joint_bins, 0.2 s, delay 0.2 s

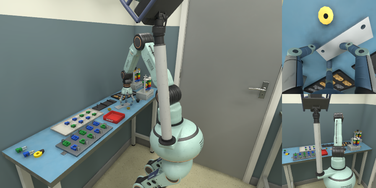R joints 25 23 115 7 33 -37, 378 -189 16, 1 0 -100, 99 11 1, 63, tips 0 -39 147, 35 20 147, -34 21 147. Torso joints 244. Base. Camera -291 897 597, 41 -84 -36, -89 -45 3

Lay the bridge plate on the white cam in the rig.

131 126 133 128 127 152 110 128 128 128 127 128 127 127 127 127 128 128 128 128
